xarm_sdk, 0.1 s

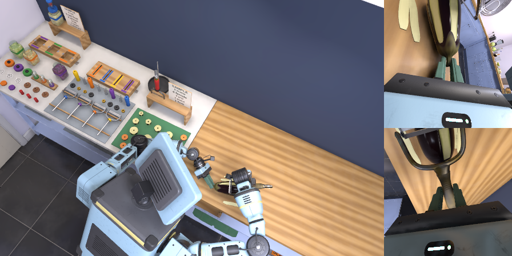R 562 -332 141, 33 -29 -90, 82 55 13, 25. L 475 -161 25, -27 -88 -38, -79 -2 62, 12. Base. Camera -57 -323 1612, 41 26 -87, 61 -79 5
right.set_servo_cartesian([561.7, -331.7, 141.0, 172.0, 24.6, 120.4])
right.set_gripper_position(194)
left.set_servo_cartesian([475.0, -161.3, 24.6, 121.6, -43.5, -40.0])
left.set_gripper_position(91)
base.move(0.0, 0.0, 0.0)

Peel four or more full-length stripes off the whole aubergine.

right.set_servo_cartesian([558.1, -326.4, 130.2, 172.7, 26.4, 120.2])
right.set_gripper_position(0)
left.set_servo_cartesian([475.1, -161.7, 24.1, 121.7, -43.4, -40.1])
left.set_gripper_position(60)
base.move(0.0, 0.2, 0.0)
